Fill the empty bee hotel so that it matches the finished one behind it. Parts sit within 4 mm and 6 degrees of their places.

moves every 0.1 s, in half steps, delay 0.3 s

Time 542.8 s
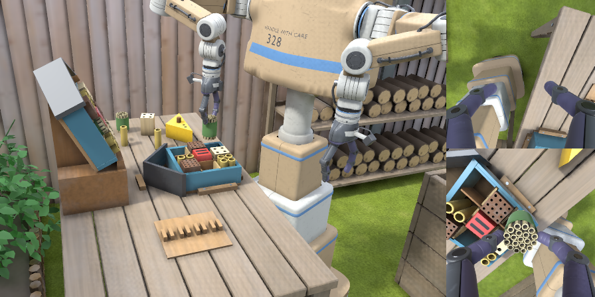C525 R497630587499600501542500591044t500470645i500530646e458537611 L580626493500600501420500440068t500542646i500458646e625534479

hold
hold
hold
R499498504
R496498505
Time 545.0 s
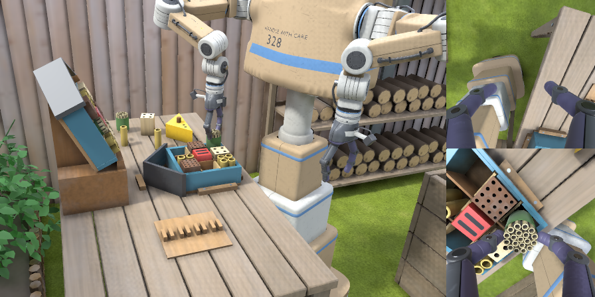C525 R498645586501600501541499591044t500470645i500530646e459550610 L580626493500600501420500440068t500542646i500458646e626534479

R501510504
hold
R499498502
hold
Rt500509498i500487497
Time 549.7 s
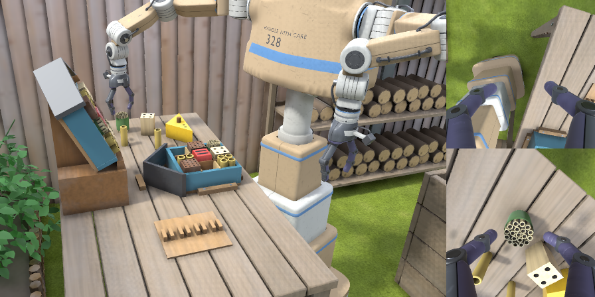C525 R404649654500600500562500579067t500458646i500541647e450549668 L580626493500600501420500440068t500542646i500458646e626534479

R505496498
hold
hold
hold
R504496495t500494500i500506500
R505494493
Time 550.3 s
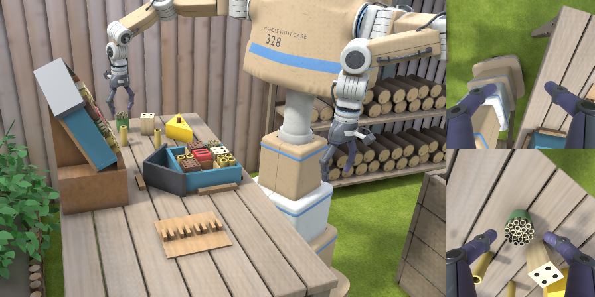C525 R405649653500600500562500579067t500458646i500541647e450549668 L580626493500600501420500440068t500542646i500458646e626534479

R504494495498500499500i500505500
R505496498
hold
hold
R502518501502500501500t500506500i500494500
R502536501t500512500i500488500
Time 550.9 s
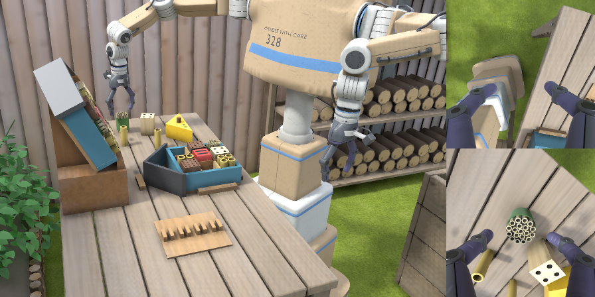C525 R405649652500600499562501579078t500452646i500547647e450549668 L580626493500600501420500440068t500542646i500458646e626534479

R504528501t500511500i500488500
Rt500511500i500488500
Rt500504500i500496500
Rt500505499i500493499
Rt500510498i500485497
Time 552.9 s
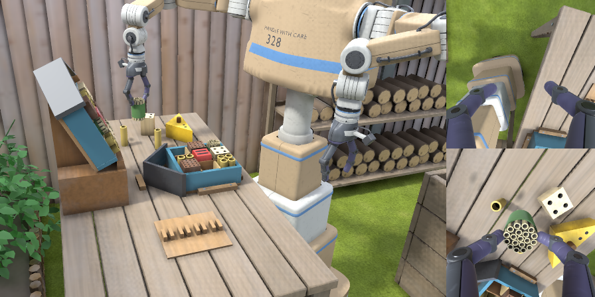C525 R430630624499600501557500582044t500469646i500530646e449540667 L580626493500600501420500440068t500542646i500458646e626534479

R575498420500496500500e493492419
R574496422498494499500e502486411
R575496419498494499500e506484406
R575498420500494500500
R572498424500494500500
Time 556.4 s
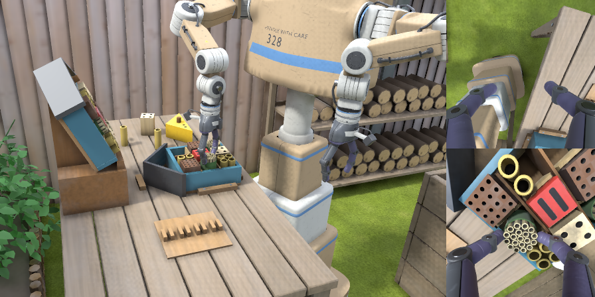C525 R495650552500600500541500591044t500469646i500530646e475552593 L580626493500600501420500440068t500542646i500458646e625534479

hold
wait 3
R498498506
R498500506
hold
hold
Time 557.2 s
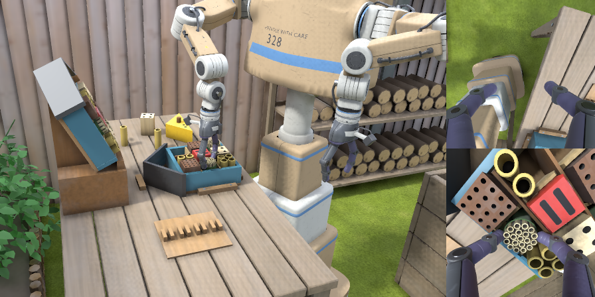C525 R495652552500600499541501591044t500469646i500530646e475552593 L580626493500600501420500440068t500542646i500458646e625534479

Rt500512497i500482495
R501498504t500505499i500493499
Rt500499500i500501500
Rt500497500i500503500
R499498504t500496500i500504500
hold
Ri500503500
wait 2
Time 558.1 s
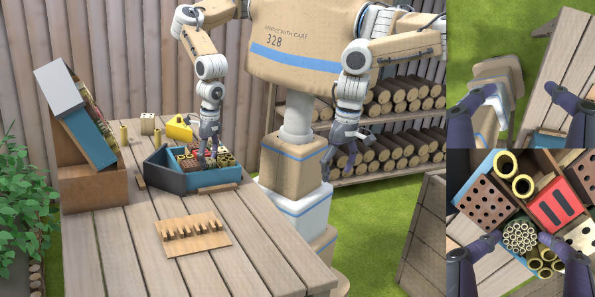C525 R495652552500600499541501591052t500465646i500533646e475552593 L580626493500600501420500440068t500542646i500458646e625534479

Ri500502500
R501496503i500502500
R501482503i500502500
R501468504
R499460504501500498500
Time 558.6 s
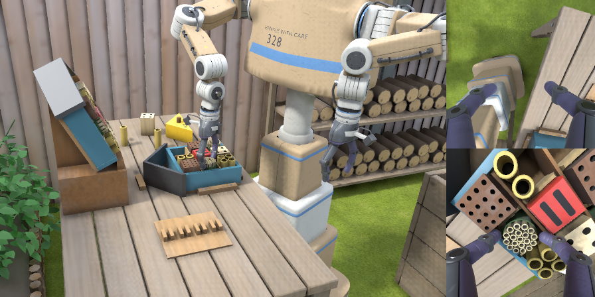C525 R495652552500600499541501591054t500464646i500535646e475552593 L580626493500600501420500440068t500542646i500458646e625534479

R499460504i500499500
R501474503
R501488503
hold
hold
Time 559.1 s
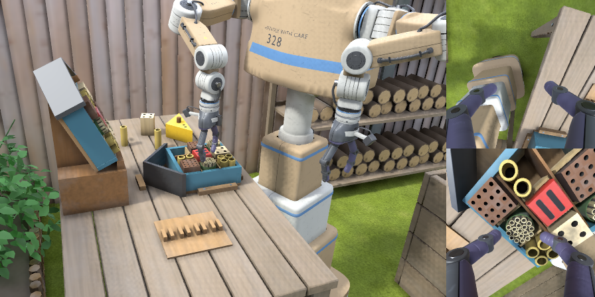C525 R495644552500600500541500591055t500464646i500535646e474547594 L580626493500600501420500440068t500542646i500458646e625534479

R486498529500498500500t500495500i500505500e483494513
R468498554500494500500t500487500i500513500e460490535
R451498578500490500500e445484553
R443498590500488500500t500493500e438488567
R438498597500486500500
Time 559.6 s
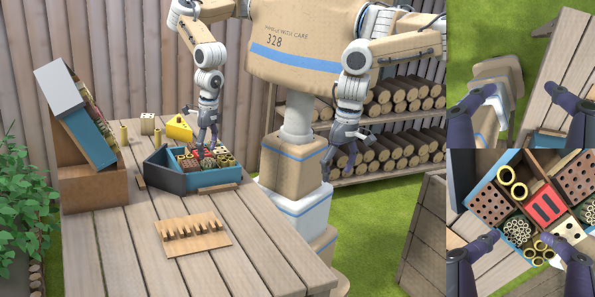C525 R492644557500600500539500592065t500459646i500540647e469546598 L580626493500600501420500440068t500542646i500458646e625534479

R439498599500486500500
R439494595500486500500
R439498599502486501500
R438498597502486501500
R439498595500486500500
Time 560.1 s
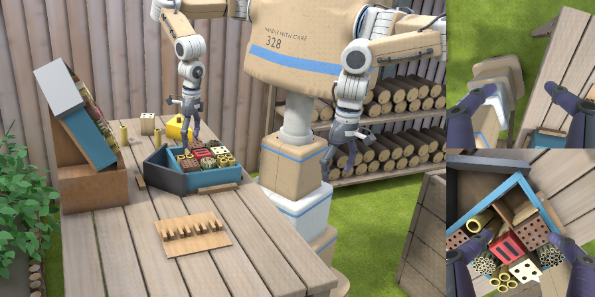C525 R476644581500600499528501596080t500452646i500548646e454543619 L580626493500600501420500440068t500542646i500458646e626534479

R441498596501488498500e480504605
R441498596502488501500e485504607
R440498598502486501500e497512609 Le496500499
R441500596502486501500
R439498595500486500500
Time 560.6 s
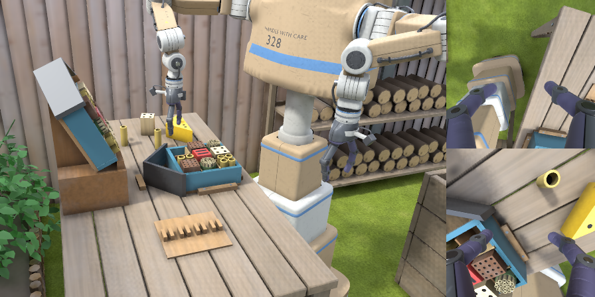C525 R460644605500600500517500599080t500452646i500548646e447542648 L580626493500600501420500440068t500542646i500458646e626534479

R439498595500486500500
R442498592499488502500
R443498594501488503500
R441502594502486501500
R447508585502486501500
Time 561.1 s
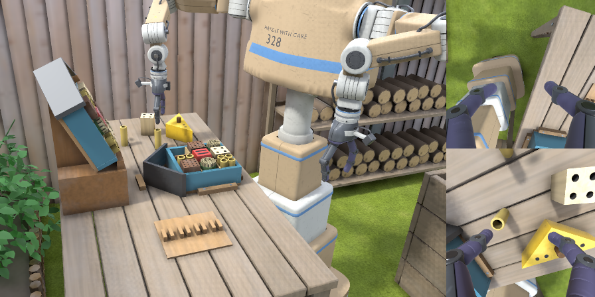C525 R444644630501600499505501600080t500452646i500548646e451543674 L580626493500600501420500440068t500542646i500458646e626534479

R459520568500490500500
R470526549499494502500
R484518526501496503500
hold
hold
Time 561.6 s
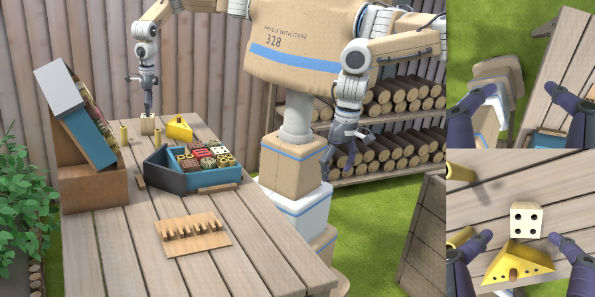C525 R432648650501600499495501600080t500452646i500548646e456545685 L580626493500600501420500440068t500542646i500458646e626534479

R503496499
hold
R504496495
R505496491
hold
hold
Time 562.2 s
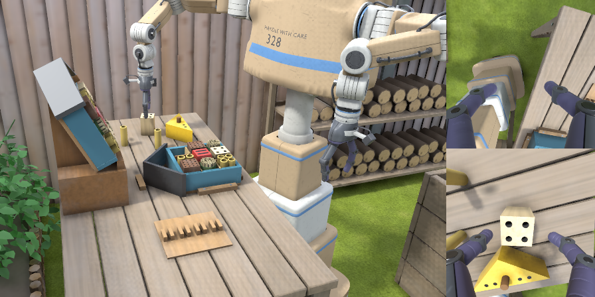C525 R431649651500600500494500600080t500452646i500548646e456546685 L580626493500600501420500440068t500542646i500458646e626534479

hold
hold
hold
R503496499
R503496497
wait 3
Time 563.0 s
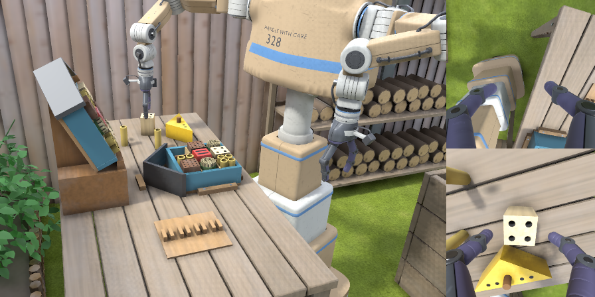C525 R431649650500600500494500600080t500452646i500548646e456546684 L580626493500600501420500440068t500542646i500458646e626534479

R503518503t500513500i500488500
R501536503
R502530501i500488500
Rt500511500i500488500
Rt500502500i500497500
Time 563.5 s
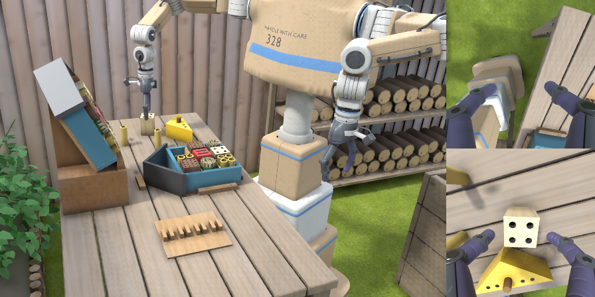C525 R431653650500600500494500600062t500461646i500540647e455547683 L580626493500600501420500440068t500542646i500458646e626534479

Rt500507498i500490498
Rt500512497i500482496
R503490499t500515496i500479494
R503462497
R507430492500498500500t500516496i500478494
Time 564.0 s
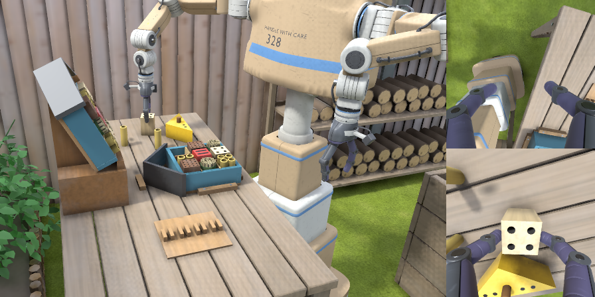C525 R431655650500600500494500600047t500468646i500532646e455547682 L580626493500600501420500440068t500542646i500458646e626534479

R517408476500496500500
R526406456500494500500
R537418432500492500500
R546440419500492500500
R553464404501490498500
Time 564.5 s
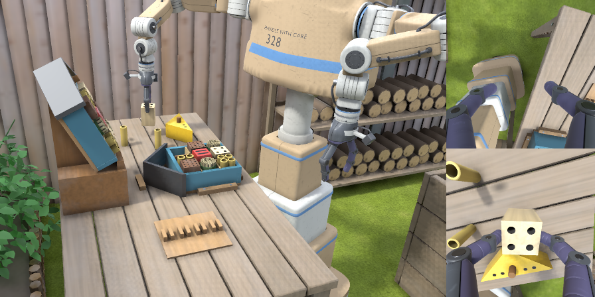C525 R434638644500600500492500600046t500469646i500531646e457543686 L580626493500600501420500440068t500542646i500458646e626534479

R554482400501488498500
R557492399501488498500
R556496401500488500500
R557498399500488500500
R556498401498490499500
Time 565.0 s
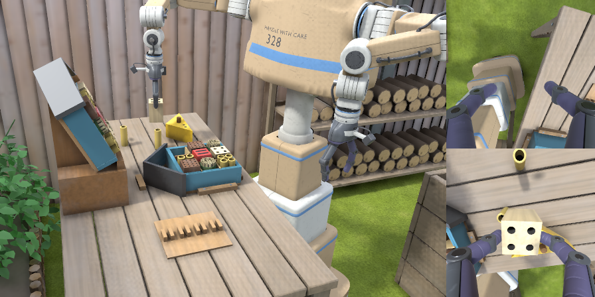C525 R446630620500600500483500598046t500469646i500531646e450539669 L579626493500600501420500440068t500542646i500458646e626534479

R554496400498490499500e501494388
R554496400498488499500e512482381
R554496402500488500500e520482384
R553494404498490499500e527494393
R546498419498490499500e529502411
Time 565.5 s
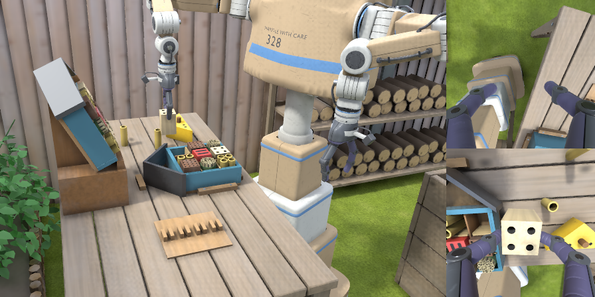C525 R460630594500600501472499596046t500469646i500532646e448537640 L580626493500600501420500440068t500542646i500458646e626534479

R535498438498492499500
R520496467
R508496490
hold
hold
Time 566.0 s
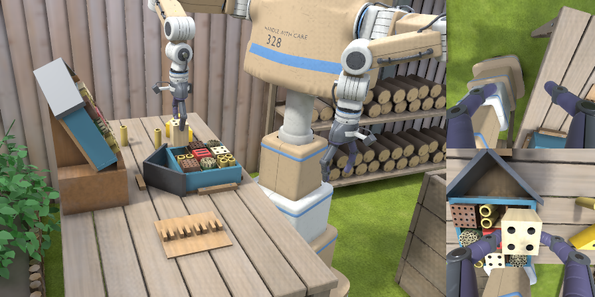C525 R470630574500600501466499594046t500469646i500531646e454536619 L580626493500600501420500440068t500542646i500458646e626534479

hold
hold
R499498504
R498498506
hold
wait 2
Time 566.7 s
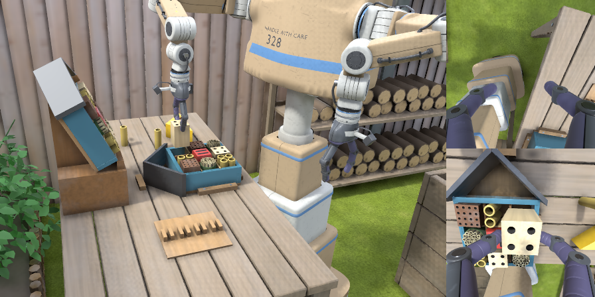C525 R470630574500600500466500594046t500469646i500531646e454537620 L580626493500600501420500440068t500542646i500458646e626534479

R501522504499498502500
R500544506
R500544506
R501530504
R501530504
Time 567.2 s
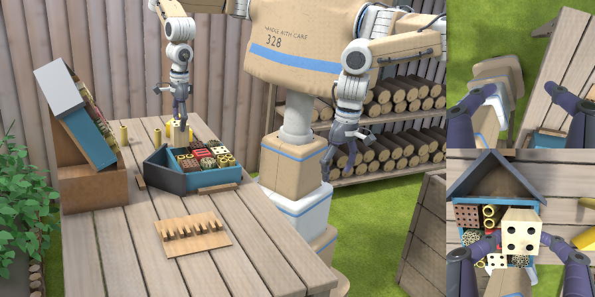C525 R470633575499600500465500594046t500469646i500531646e454540619 L580626493500600501420500440068t500542646i500458646e626534479

R499540504
R499546502
R499548504
R501542504
R501528503
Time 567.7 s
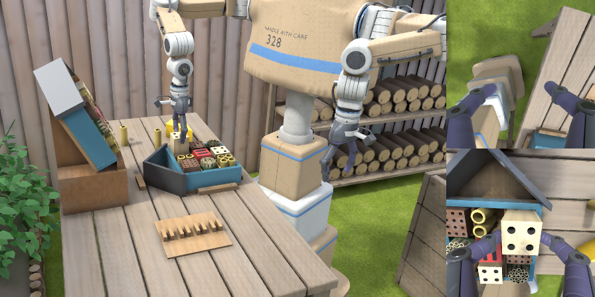C525 R470644575499600500465500594046t500469646i500532646e455547618 L580626493500600501420500440068t500542646i500458646e626534479

R501514503
hold
hold
hold
Rt500508499i500489498
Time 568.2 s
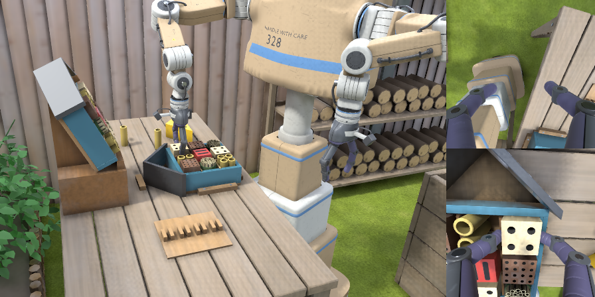C525 R470652575499600500465500594046t500469646i500532646e456551617 L580626493500600501420500440068t500542646i500458646e626534479

Rt500501500i500499500
R499496502t500498500i500502500
Rt500496500i500504500
Rt500494500i500506500
R501498503
Ri500503500
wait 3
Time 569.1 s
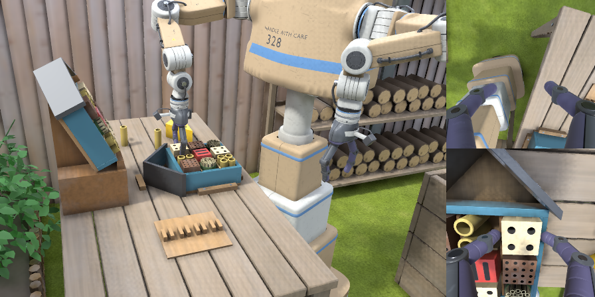C525 R470652575499600500465500594060t500462646i500538646e456551617 L580626493500600501420500440068t500542646i500458646e626534479

R501484504
R501460509
R499450532
R493462568
R491480597
R489492609
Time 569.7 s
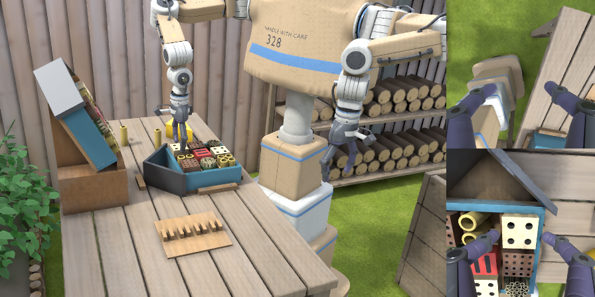C525 R470646577499600499465500594061t500461646i500538646e454547620 L580626493500600501420500440068t500542646i500458646e626534479

R489498609
R491498609e485490597
R492498605
R492498607
R491500609
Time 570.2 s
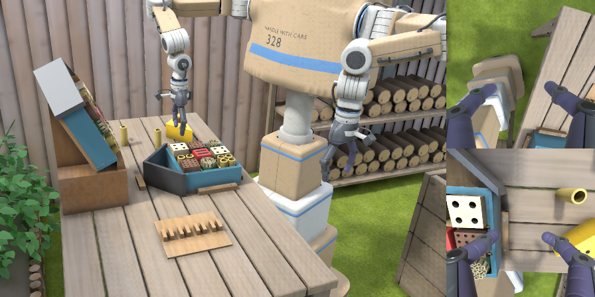C525 R467644604499600499465501594061t500461646i500538646e447545644 L580626493500600501420500440068t500542646i500458646e626534479

R492498607
R490498607e536512619
R490500605
R493510591503500499500
R495524568
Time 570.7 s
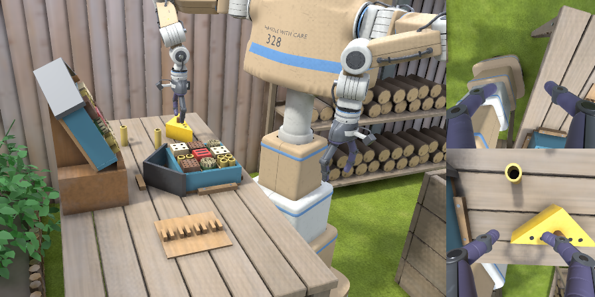C525 R465644631499600499465501594061t500461646i500538646e452546675 L580626493500600501420500440068t500542646i500458646e626534479

R497524537
R498512516
hold
R502498501
hold
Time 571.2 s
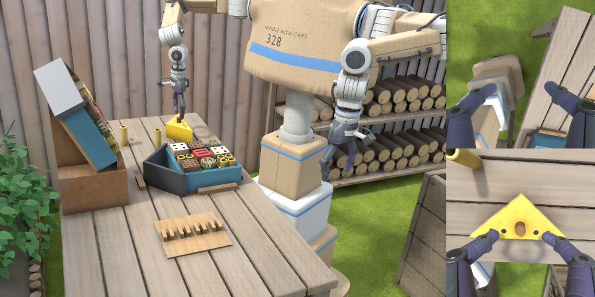C525 R463648646500600500465500594061t500461646i500538646e459547690 L580626493500600501420500440068t500542646i500458646e625534479

R503510499t500505500i500495500
R501530496
R501534496497502501500t500505500i500495500
R503518499t500505500i500495500
Rt500505500i500495500
R503498503500500500500t500505500i500495500
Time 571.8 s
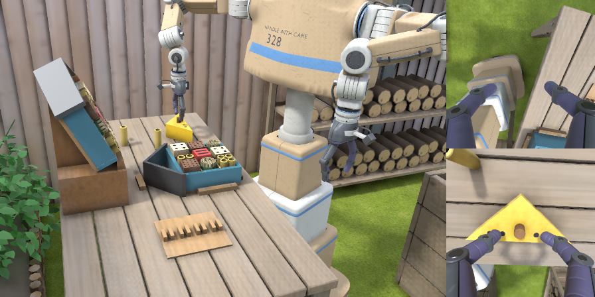C525 R463653646500600500465500594053t500465646i500535646e458549687 L580626493500600501420500440068t500542646i500458646e625534479

Rt500505500i500495500
Rt500505500i500495500
Rt500505500i500495500
Rt500505500i500496500
Rt500505500i500496500
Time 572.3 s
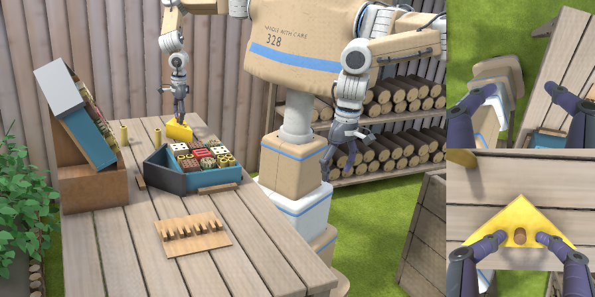C525 R463654646500600500465500594038t500473646i500528646e458549688 L580626493500600501420500440068t500542646i500458646e626534479

Rt500505500i500496500
Rt500505500i500496500
Rt500505500i500496500
Rt500505500i500496500
Rt500500499i500496500
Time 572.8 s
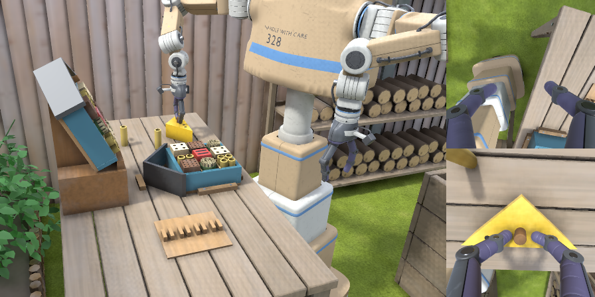C525 R463654646500600500465500594024t500481646i500522646e458549688 L580626493500600501420500440068t500542646i500458646e625534479

Rt500499500i500496500
Rt500501500i500499500
Rt500510497i500489496
Rt500517493i500478490
Rt500521489i500470484
Rt500520490
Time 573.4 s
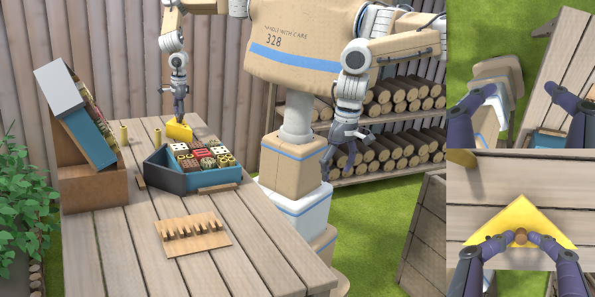C525 R463654646500600500465500594016t500484646i500517647e458549688 L580626493500600501420500440068t500542646i500458646e625534479

R503478499t500520490
R502448494
R502422482
R502406465
R499412442
